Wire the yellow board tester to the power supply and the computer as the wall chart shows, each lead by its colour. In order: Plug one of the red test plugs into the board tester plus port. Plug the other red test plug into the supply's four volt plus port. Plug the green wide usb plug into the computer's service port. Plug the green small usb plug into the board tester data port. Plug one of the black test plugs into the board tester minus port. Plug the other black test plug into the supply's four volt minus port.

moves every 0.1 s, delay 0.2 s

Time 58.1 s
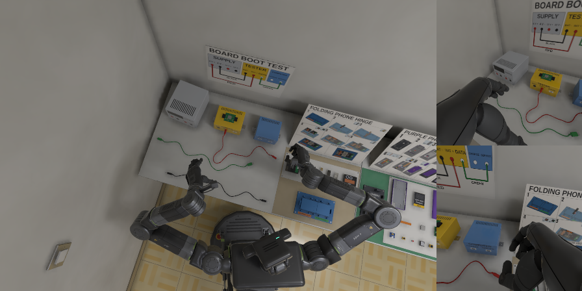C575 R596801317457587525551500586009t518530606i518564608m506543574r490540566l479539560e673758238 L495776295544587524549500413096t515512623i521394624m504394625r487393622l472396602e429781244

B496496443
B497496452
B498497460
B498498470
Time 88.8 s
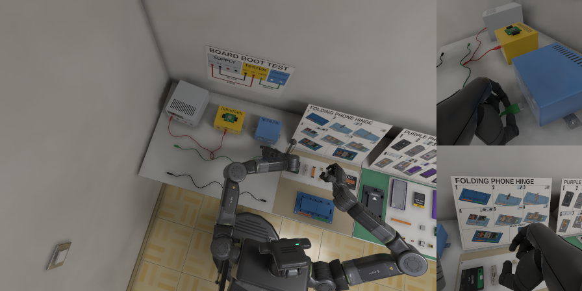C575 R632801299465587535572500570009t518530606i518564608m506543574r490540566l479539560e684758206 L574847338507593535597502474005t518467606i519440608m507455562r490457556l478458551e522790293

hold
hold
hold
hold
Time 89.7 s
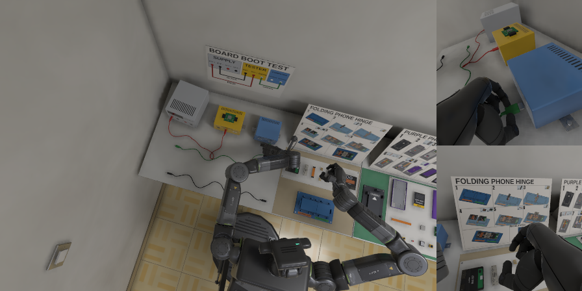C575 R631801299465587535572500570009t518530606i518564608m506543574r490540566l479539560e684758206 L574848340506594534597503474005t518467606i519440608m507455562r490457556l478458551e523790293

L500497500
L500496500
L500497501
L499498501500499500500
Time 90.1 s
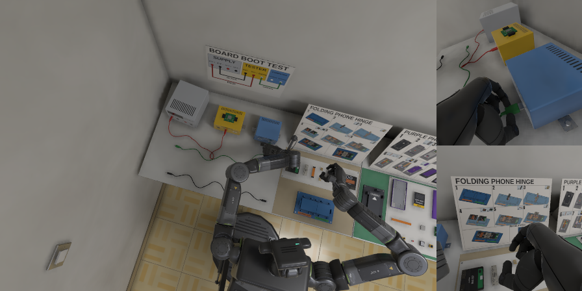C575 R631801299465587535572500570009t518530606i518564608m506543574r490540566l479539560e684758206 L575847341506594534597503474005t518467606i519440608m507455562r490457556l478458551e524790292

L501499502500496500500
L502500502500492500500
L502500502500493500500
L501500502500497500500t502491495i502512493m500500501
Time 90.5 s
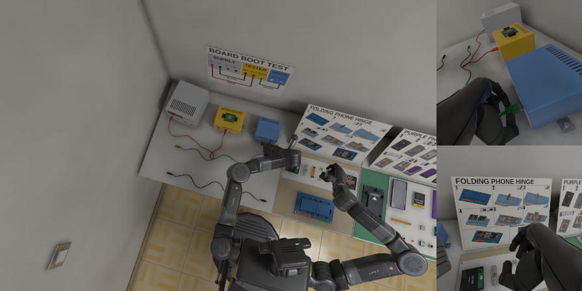C575 R631801299465587535572500570009t518530606i518564608m506543574r490540566l479539560e684758206 L575847342504594534598503479005t518467606i519440608m507455562r490457556l478458551e527790292

L498500502500506500500t502489494i502514492
L497499503500513499500t502486493i503516490
L497498504500513499500t502484491i503518488
Lt503482490i505519487
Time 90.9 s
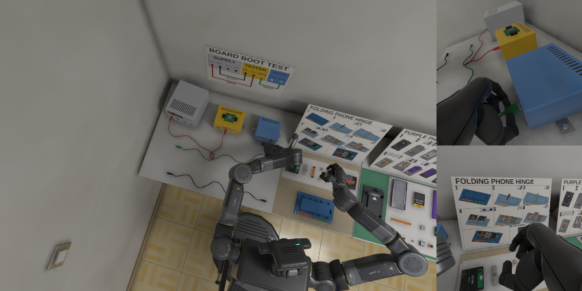C575 R631801298465587535572500570009t518530606i518564608m506543574r490540566l479539560e684758206 L575848342506594534597503475005t518467606i518440608m507455563r490457556l478458551e525790292

L500497503501498500500t503481489i505520486
L503497502501489500500
L504498502500484500500
L504499503500484500500
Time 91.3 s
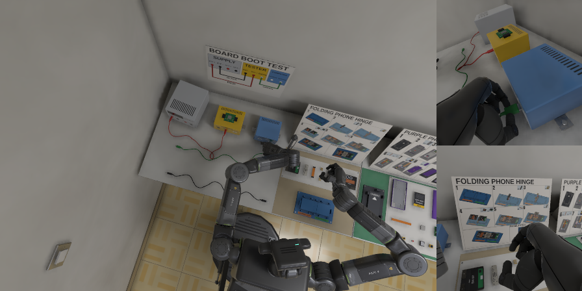C575 R631801298465587535572500570009t518530606i518564608m506543574r490540566l479539560e684758206 L575847342506594534597503474005t517467606i518440608m507455563r490457556l478458551e525790292

L502500504
L500500504501500500500
L498499505501510499500
L496498505501515499500
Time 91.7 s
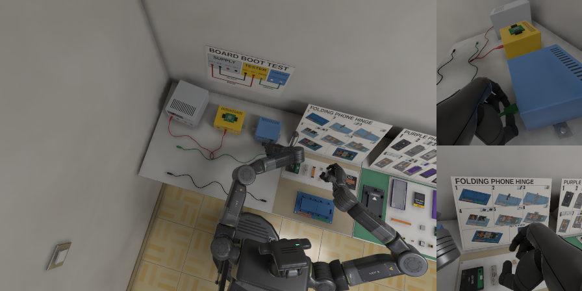C575 R632801298465587535572500570009t518530606i518564608m506543574r490540566l479539560e684758206 L576848343501594534599503487005t517467606i518440608m507455563r490457556l478458551e531792290

L496497505500514499500
L497497505500509500500
L500498504500499500500
L502498504500490500500
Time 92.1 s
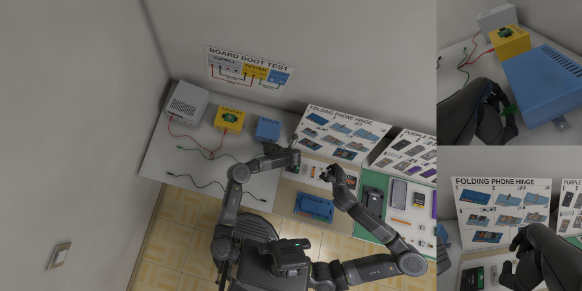C575 R631801298465587535572500570009t518530606i518564608m506543574r490540566l479539560e684758206 L575847343508594534596503471005t517467606i518440608m507455563r490457556l478458551e525790292

L504498503500485500500
L504499503501485500500
L502500503501493500500
L500500504500501499500
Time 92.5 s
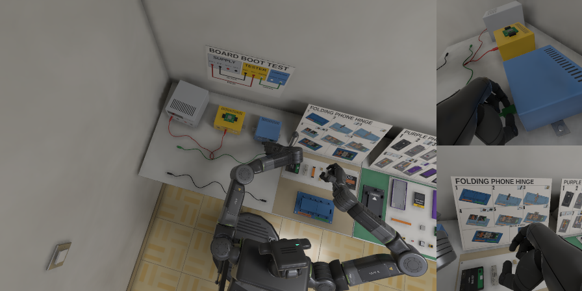C575 R631801299465587535572500570009t518530606i518564608m506543574r490540566l479539560e684758206 L576847344502594534599503486005t517467606i518440608m507455563r490457556l478458551e532791290

L498499504500507499500
L498498505500508500500
L498498505501506500500
hold
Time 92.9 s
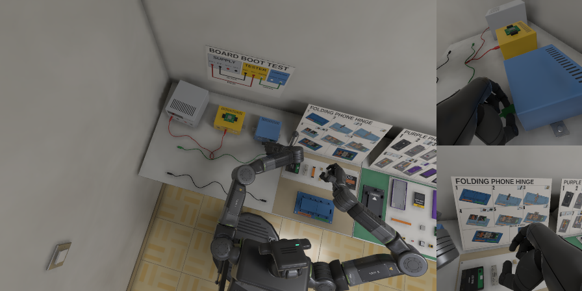C575 R631801298465587535572500570009t518530606i518564608m506543574r490540566l479539560e684758206 L576848344504594534598503481005t517467606i518440607m507455563r490457556l478458551e530791291

hold
hold
L500498504500497500500
L500498504500496500500
hold
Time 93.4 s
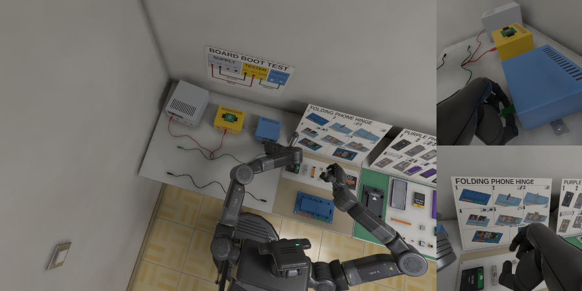C575 R631801298465587535572500570009t518530606i518564608m506543574r490540566l479539560e684758206 L576848344504594535598503479005t517467606i518440607m507455563r490457556l478458551e530791291

L500498504500500499500
L499498504500507499500
L498498504501513499500
L497498505501517499500
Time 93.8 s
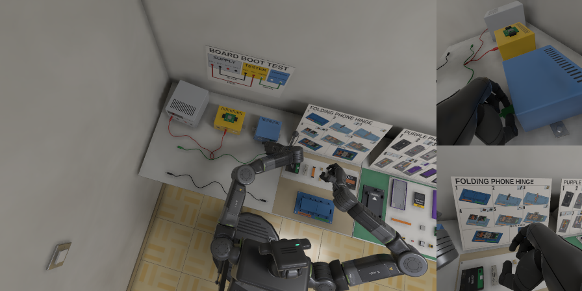C575 R631801298465587535572500570009t518530606i518564608m506543574r490540566l479539560e684758206 L576848344503594534598503482005t517467606i518440607m507455563r490457556l478458551e530791291

L497498504500517500500
hold
L500498502500502500500t504481488
L501498502500493500500
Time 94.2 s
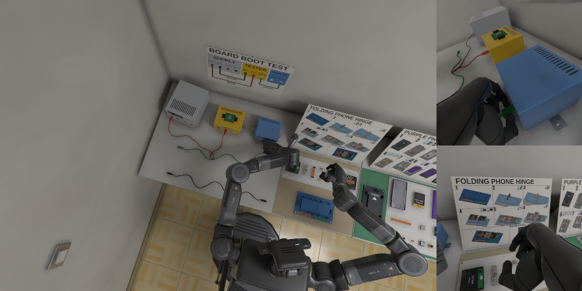C575 R631801299465587535572500570009t518530606i518564608m506543574r490540566l479539560e684758206 L576848345510594533592503462005t518467606i518441607m507455563r490457556l478458551e522789293

L502498502500487499500
L502498502501485499500
L502498503501488500500
L501498503500497500500
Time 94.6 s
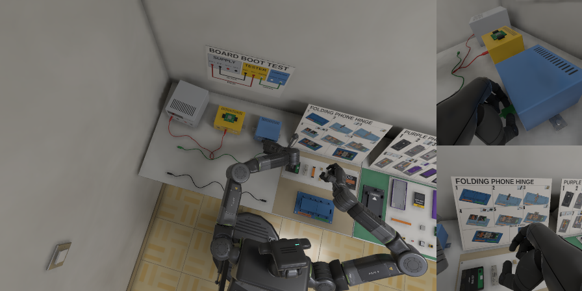C575 R631801298465587535572500570009t518530606i518564608m506543574r490540566l479539560e684758206 L576848345507594533596503471004t517467606i518440607m507455563r490457556l478458551e527790292

L500498503500505500500
L499498503500507499500
hold
hold
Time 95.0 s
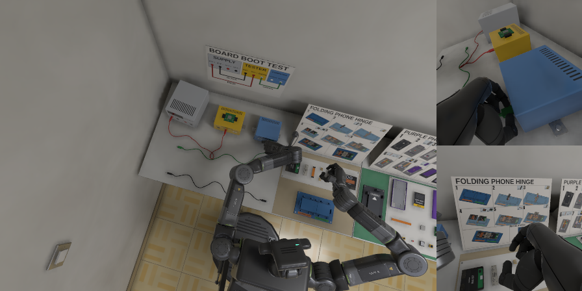C575 R631801298465587535572500570009t518530606i518564608m506543574r490540566l479539560e684758206 L576848345506594534596503474004t517467606i518440608m507455563r490457556l478458551e527790292

hold
L500498502501499500500
L499498500
L499498499501498499500
L499498498500498499500
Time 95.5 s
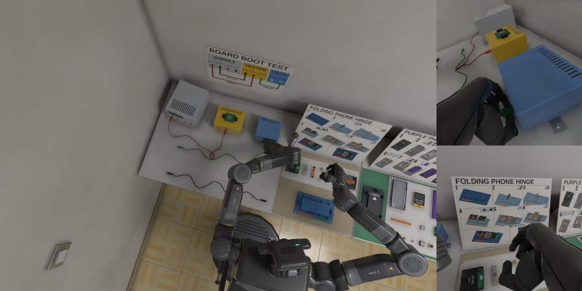C575 R631801299465587535572500570009t518530606i518564608m506543574r490540566l479539560e684758206 L576848345506594534596503472004t517467606i518440608m507455563r490457556l478458551e527790292

L498498497
Lt503485491i503515491
Lt500494497i501505497
Lt499500500i500499500
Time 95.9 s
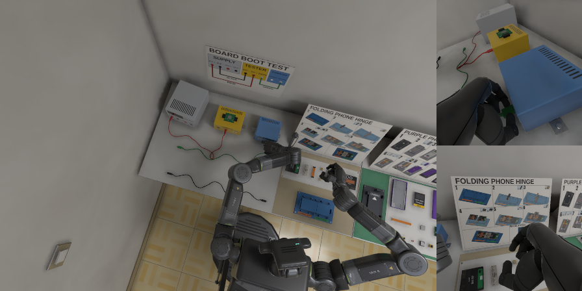C575 R632801299465587535572500570009t518530606i518564608m506543574r490540566l479539560e684758206 L576848345506594534596503474004t518467606i518441607m507455563r490457556l478458551e526790292

Lt498501500i499498500
L499498499t499503501i499498500
Lt500504501i500498500
Lt500506501i500494500m500501502r500501501l500501501
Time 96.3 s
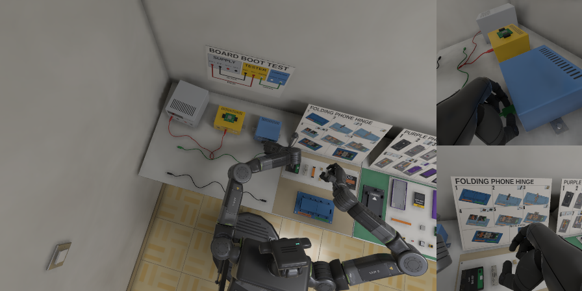C575 R632801299465587535572500570009t518530606i518564608m506543574r490540566l479539560e684758206 L576847344506594534597503474006t517468607i518439608m507455563r490457556l478458551e526790292

Lt500504500i499495500m500501505r500501502
Lt500502499m500500506r500500505l501502505
Lt500500499m500500506r500501504l501501504
Lm500501505r500501507l501502504
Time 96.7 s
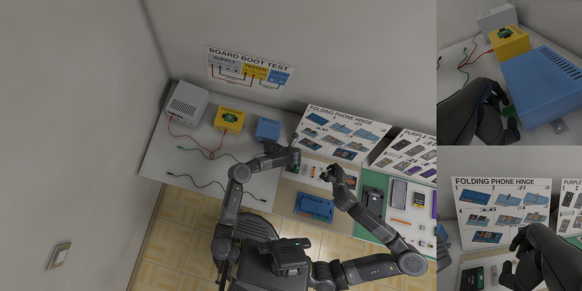C575 R631801299465587535572500570009t518530606i518564608m506543574r490540566l479539560e684758206 L576847344506594534597503474014t517474607i517433608m507456567r490458557l478459552e526790292

L498496498m500501504l500501503
L498493497m500501503r500501504
L497487494l500500502
L496483490501500499500
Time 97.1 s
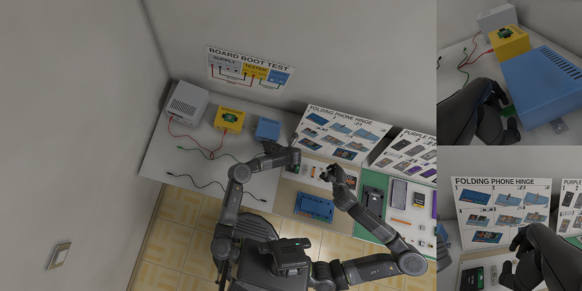C575 R631801299465587535572500570009t518530606i518564608m506543574r490540566l479539560e684758206 L576847344506594534597503474014t517474607i517433608m507456573r490459565l479462557e526789292

L495478483504500498500e487482501
L493476476507500497500l500499501e484472500
L491473471509501496500e484462498
L490474470508501496500e485461496
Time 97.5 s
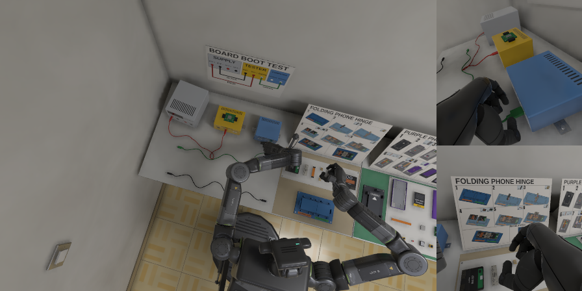C575 R631801299465587535572500570009t518530606i518564608m506543574r490540566l479539560e684757206 L575840340508592537597502474014t517474607i517433608m507457574r490460566l479461559e521782292

L491479475507500497500e489472496
L494485483505499498500
L497492491
hold
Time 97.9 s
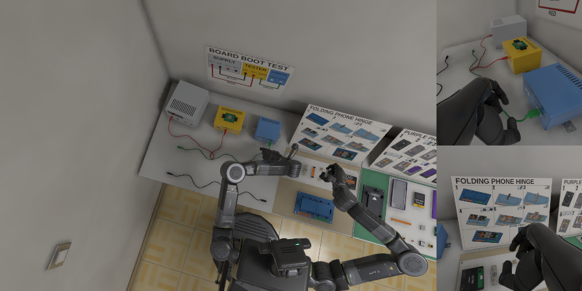C575 R631801298465587535572500570009t518530606i518564608m506543574r490540566l479539560e684758206 L572831330512587547596501474014t517474607i517433608m507457574r490460566l478461560e516771291

hold
hold
hold
L498494495e500490497
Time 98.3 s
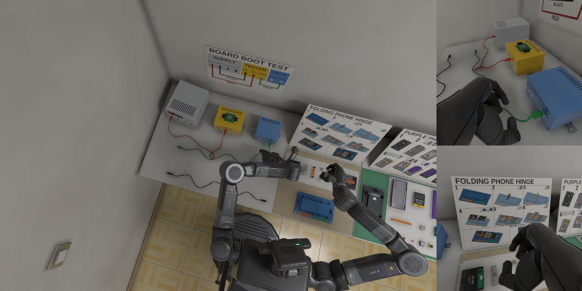C575 R631801299465587535572500570009t518530606i518564608m506543574r490540566l479539560e684758206 L572830329512587548597501474014t517474607i517433608m507457574r490460566l478461560e516771291

L497487491e500480494
L495476485e496472492
L493469481e494466488
L492463478e495463485
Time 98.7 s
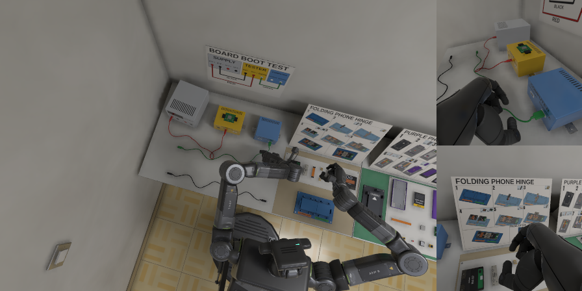C575 R631801299465587535572500570009t518530606i518564608m506543574r490540566l479539560e684757206 L571826326513587548597500474014t517474607i517433608m507457574r490460566l478461560e516765289

L492464478500500500500e494463483
L494471482e495472486
L496480488
L497490494
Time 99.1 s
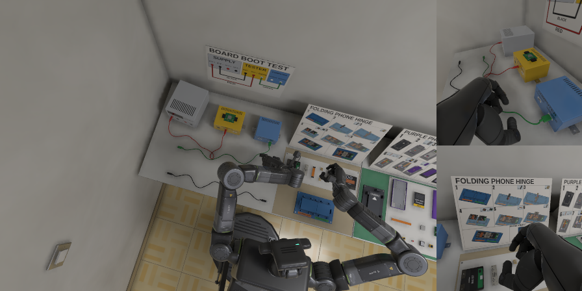C575 R631801299465587535572500570009t518530606i518564608m506543574r490540566l479539560e684757206 L569813318513586549596500474014t517474607i517433608m507457574r490460566l478461560e514751283

L498496498
hold
hold
hold
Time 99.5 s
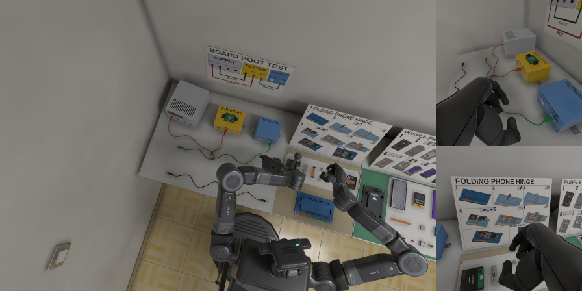C575 R631801299465587535572500570009t518530606i518564608m506543574r490540566l479539560e684757206 L568811317513587548597500474014t517474607i517433608m507457574r490460566l478461560e513749282

B500501501
L499499499 B500504508
B500508518
B500512529
B499516537
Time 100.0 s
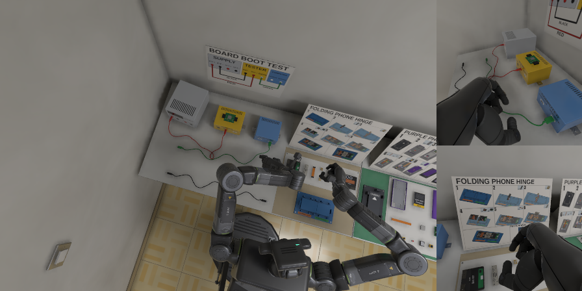C575 R629801300464587535571500571009t518530606i518564608m506543574r490540566l479539560e682757210 L566811317512587549597501475014t517474607i517433608m507457574r490460566l478461560e509749282

B499520546
B498524555
B498526562
B498529569
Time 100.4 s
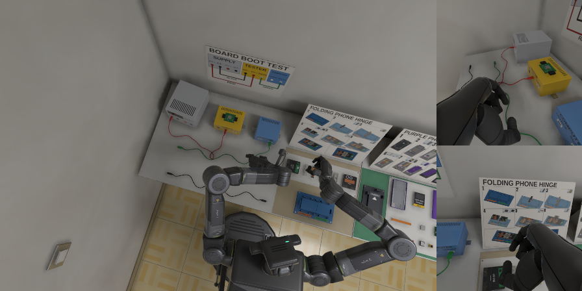C575 R608801309461587530562500578009t518530606i518564608m506543574r490540566l479539560e670757227 L543811319506587550599500487014t517474607i517433608m507457574r490460566l478461560e489749276

B498532575
B498534579
B497535582
B497536584
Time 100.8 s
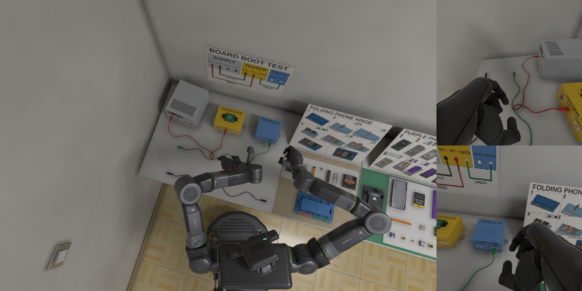C575 R570801319456587522545500589009t518530606i518564608m506543574r490540566l479539560e646757252 L504811316496587550600500507014t517474607i517433608m507457574r490460566l478461560e459749263

B497536586
B497536586
B497536584
B497535581
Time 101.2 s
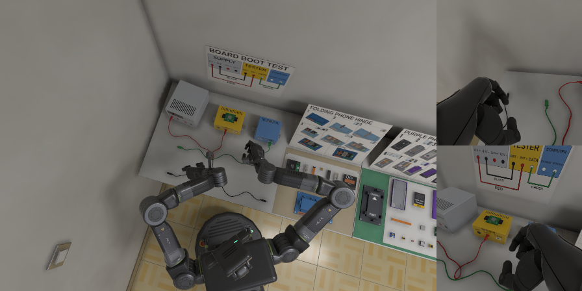C575 R522801320452587511522500598009t518530606i518564608m506543574r490540566l479539560e612757274 L459811301484587548595500531014t517474607i517433608m507457574r490460566l478461560e428749239

B497533577
B497531573
B498529568
B499526561
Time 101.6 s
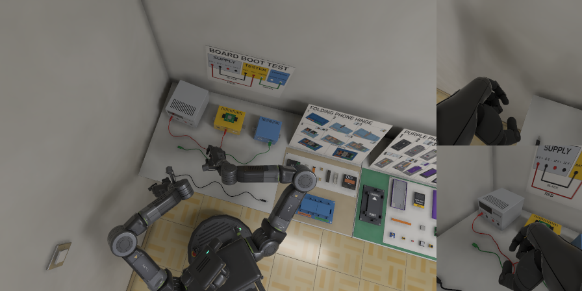C575 R477801311451587499499500600009t518530606i518564608m506543574r490540566l479539560e577757286 L421811278474587543586500551014t517474607i517433608m507457574r490460566l478461560e405749211

B499522552
B499519544
B499515536
B500511526
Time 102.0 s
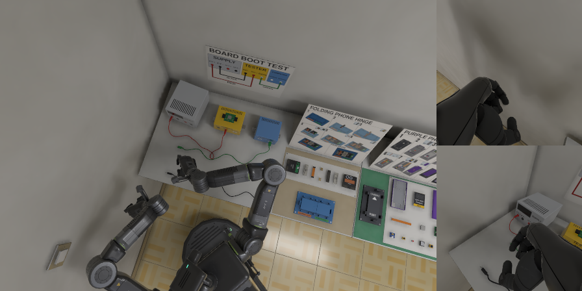C575 R447801298452587491482500598009t518530606i518564608m506543574r490540566l479539560e551757290 L396811256467587538576500565014t517474607i517433608m507457574r490460566l478461560e393749189

B500507516
hold
hold
hold
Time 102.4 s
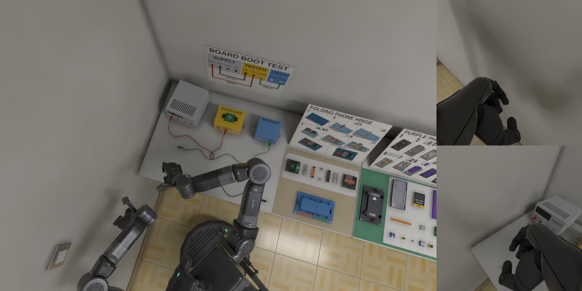C575 R435801291452587488476500597009t518530606i518564608m506543574r490540566l479539560e542757290 L388811246465587536571500570014t517474607i517433608m507457574r490460566l478461560e390749181

hold
hold
hold
R501502502500501500500t500498500i500502500
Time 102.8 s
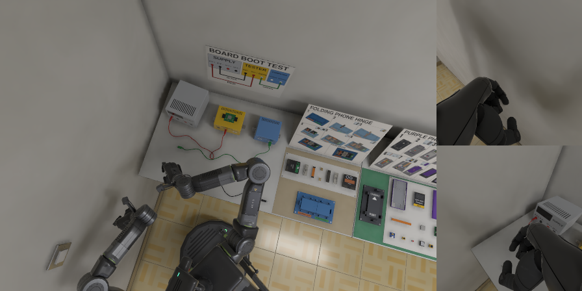C575 R436801292452587488476500597009t518530606i518564608m506543574r490540566l479539560e542757290 L389811246465587535571500570014t517474607i517433608m507457574r490460566l478461560e390749181

R503507507500503499500
R505514515500505498500
R506521522500507497500
R508528529500509497500
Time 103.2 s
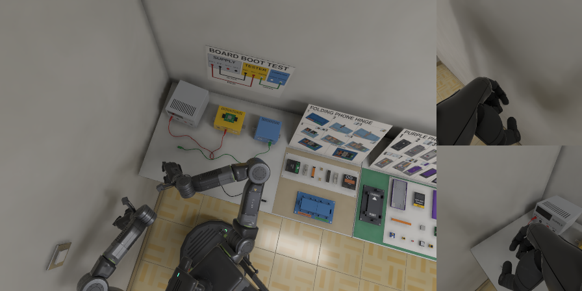C575 R437803293452587489478501598011t518528606i518566608m506543574r490540566l479539560e542759291 L388811246465587535571500570014t517474607i517433608m507457574r490460566l478461560e390749181

R510532534501511496500
R512535538501513496500
R511535539501513496500e493510505
R511536539500513496500
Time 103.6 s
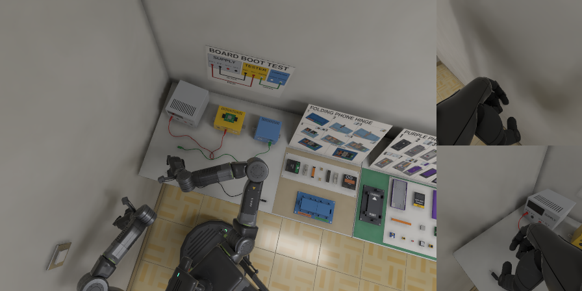C575 R440814306455589495490501600012t518528606i518566608m506543574r490540566l479539560e542764293 L388811246465587535571500570014t517474607i517433608m507457574r490460566l478461560e390749181

R511536538500512495500
R511536538500512495500
R511535537501512496500
R510531533501511496500
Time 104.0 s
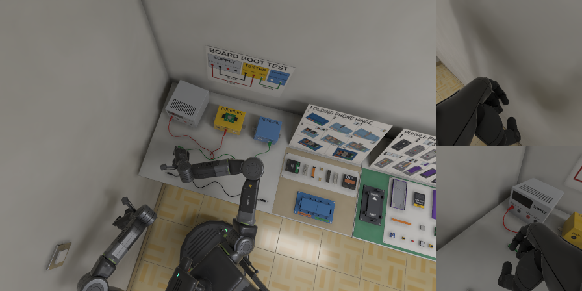C575 R444829322461592501507502600012t518528606i518566608m506543574r490540566l479539560e538768295 L388811246465587536571500570014t517474607i517433608m507457574r490460566l478461560e390749181

R508525527501509497500e489518505
R506517519501507498500e492514504
R504512512501505499500e494511503
R502504506e495503501
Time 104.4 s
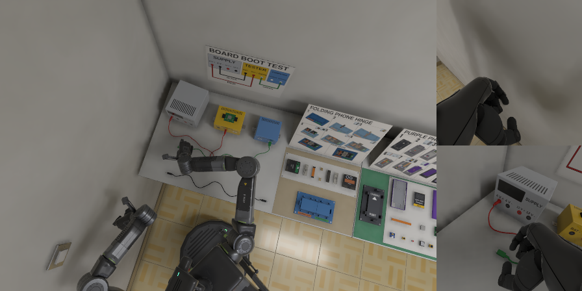C575 R448841334466594507521500598012t518528606i518566608m506543574r490540566l479539560e535774297 L388811246465587536571500570014t517474607i517433608m507457574r490460566l478461560e390750181

Re497504501
hold
hold
hold
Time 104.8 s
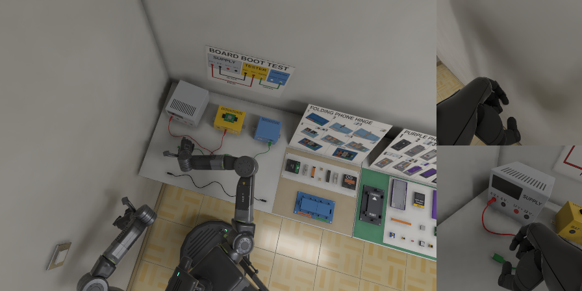C575 R449843337466594509524500597012t518528606i518566608m506543574r490540566l479539560e534775297 L388811246465587536571500570014t517474607i517433608m507457574r490460566l478461560e390749181

R500498499500500500500
R500499499
R499504500500501500500
R498511502500502500500
R496519504500504500500
R496524505500504500500
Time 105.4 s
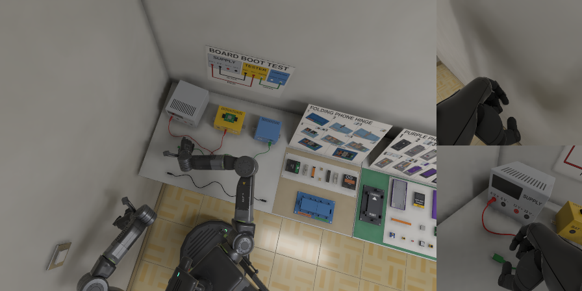C575 R449844337467594509525500597012t518528606i518566608m506543574r490540566l479539560e533776298 L388811246465587536571500570014t517474607i517433608m507457574r490460566l478461560e390749181

R497523504500504500500
R499519502
R500512501
R500507500
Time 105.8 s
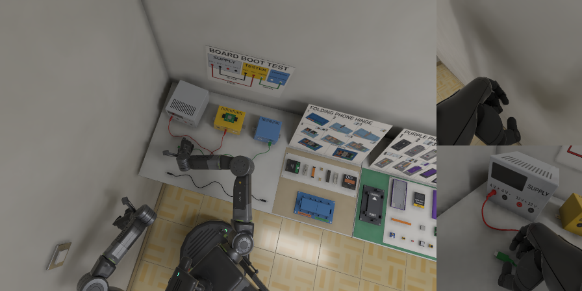C575 R447853340467594510529500596012t518528606i518566608m506543574r490540566l479539560e528780298 L388811246465587535571500570014t517474607i517433608m507457574r490460566l478461560e390749181

R500502499
hold
R500499498
Rt500504500i500495500
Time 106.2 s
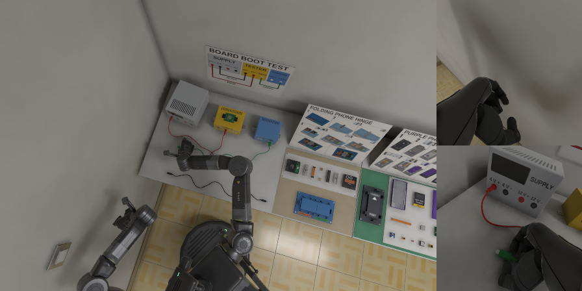C575 R447856340467594510530500596012t518528606i518566608m506543574r490540566l479539560e528782299 L388811246465587536571500570014t517474607i517433608m507457574r490460566l478461560e390749181

hold
Ri501495500
Rt500502500i501495500
Rt500502500i501495500
Rt500502500i500495500
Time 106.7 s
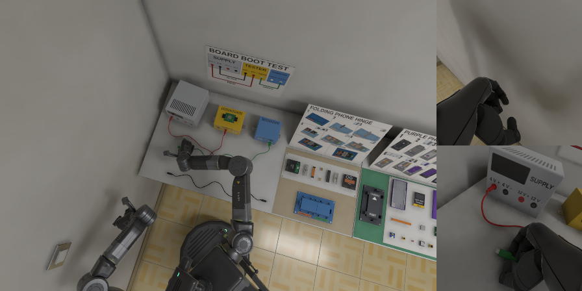C575 R447856340467594510530500596006t518532606i518561608m506543574r490540566l479539560e528782299 L388811246465587535571500570014t517474607i517433608m507457574r490460566l478461560e390749181

Rt500499500i499500500
Rt500507497i501493496m500500499r500500499l500500499
Rt502516492i503486491m500500497r500500497l501500497
Rt503521488i505481487
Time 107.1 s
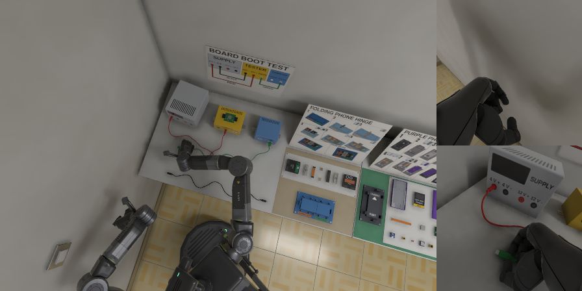C575 R447856340467594510530500596003t518532606i518558608m506543574r490540566l479539560e528782299 L388811246465587535571500570014t517474607i517433608m507457574r490460566l478461560e390749181

Rt502518489i504483488m500500497r500500497l501501497
Rt501516491i503484490m500500497r500500497l501500497
Rt500511494i502488493m500500497l500500498
Rt500510495i502489494m500500497r500500497l500500498
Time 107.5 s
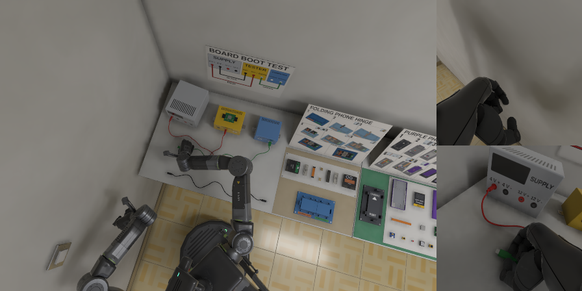C575 R447856340467594510530500596002t518534606i518558608m506543570r490540563l479539556e528782299 L388811246465587535571500570014t517474607i517433608m507457574r490460566l478461560e390749181

Rt501511494i503488493m500500497l500500498
Rt501512494i503487493m500500497r500501497l500501498
R500497499t501511494i500488493m500500497l500501498
R500494499t501509495i498490494r500501498
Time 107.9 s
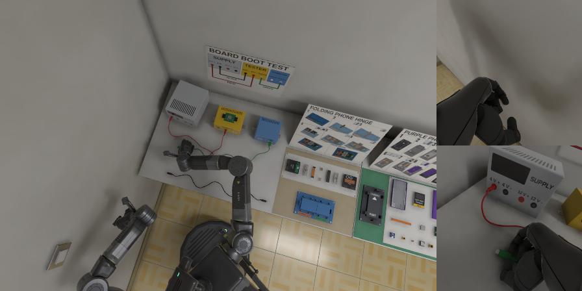C575 R447856340467594510530500596001t518534606i523557608m506543566r490540559l479539553e528782299 L388811246465587535571500570014t517474607i517433608m507457574r490460566l478461560e390749181

R501489499500501500500t502512493i503487492m500501498r500501498l500501499
R502483499500503500500t501510495i502489494l500501499
R506476499501507500500m500501499r500501499l500501499
R511471499501511500500r500502499e503487498
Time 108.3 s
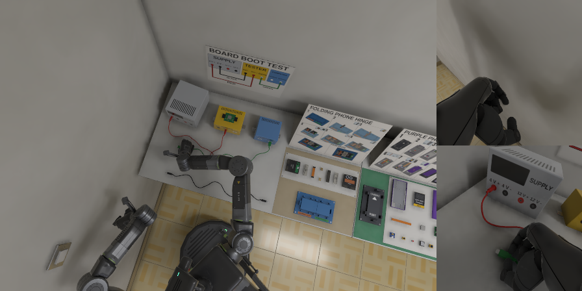C575 R447854340467594510530500595002t518534606i518557608m506544563r490541557l478541552e529780298 L388811246465587535571500570014t517474607i517433608m507457574r490460566l478461560e390749181

R517466498502515501500m500501500e504483497
R521464499502518501500e505485497
R524466499503520501500t501512493i503487492e507487497
R527471499502521501500t501515492i503485490
